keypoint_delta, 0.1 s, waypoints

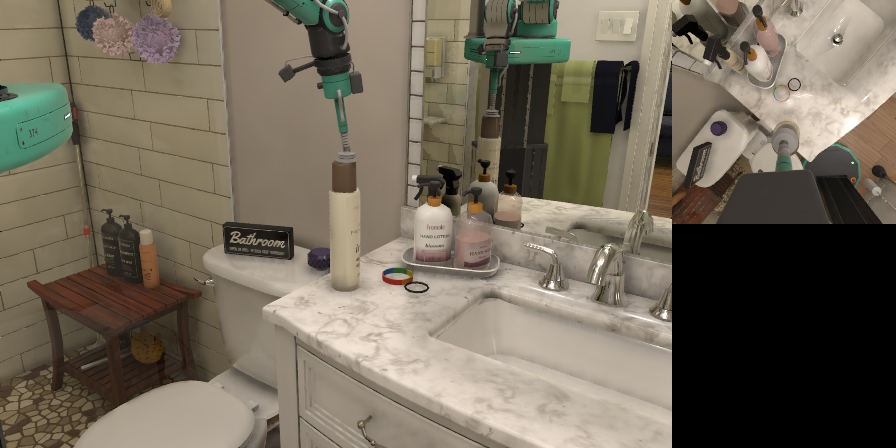R 21 278 1173, 14 99 8, 11 6 -99, 40. Camera 547, 0 33 94, 100 1 0

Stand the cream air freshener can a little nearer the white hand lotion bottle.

R473462478501499500501499500
